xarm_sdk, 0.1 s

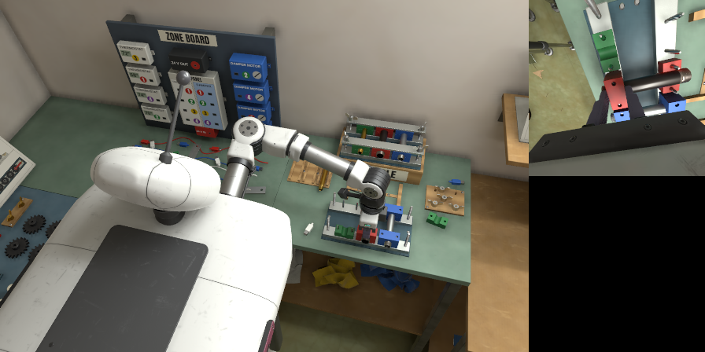R 555 -338 918, 0 -1 -100, 100 0 0, 29. Base. Camera -185 -329 2034, 60 24 -76, 29 -95 -8
arm.set_servo_cartesian([554.9, -338.0, 917.8, 179.8, 0.4, 90.0])
arm.set_gripper_position(227)
base.move(0.0, 0.0, 0.0)

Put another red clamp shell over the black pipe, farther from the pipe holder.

arm.set_servo_cartesian([554.9, -338.0, 916.8, 179.8, 0.4, 90.0])
arm.set_gripper_position(343)
